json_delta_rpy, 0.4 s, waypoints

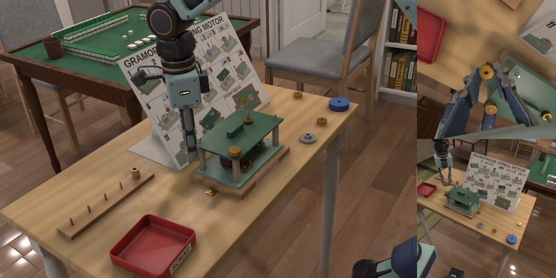R 543 35 127, 0 -1 -100, 53 -85 1, 26. Camera 189 698 611, 36 -77 -53, -92 -37 -10

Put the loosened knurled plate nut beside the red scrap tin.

{"arm": {"position": {"x": -5.5, "y": 43.1, "z": -27.8}, "rotation": {"roll": 0.3, "pitch": -0.9, "yaw": -51.5}, "grip": 0.14}}
